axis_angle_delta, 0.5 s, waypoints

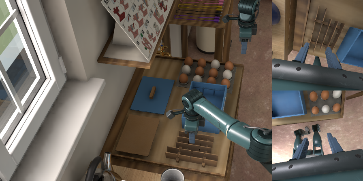R 305 -232 274, 0 1 -100, -8 -100 -1, 53. L 523 164 166, 0 0 -100, -15 -99 0, 47. Base. Camera 513 1111 1428, 15 -68 -72, -99 -10 -11

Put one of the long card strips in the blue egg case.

right position: 5.6 -7.7 -7.4; rotation: -0.14 -0.07 -0.99 4.3
left position: 0.0 -0.7 -7.8; rotation: 0.00 0.02 -1.00 2.3; gripper: 2.0
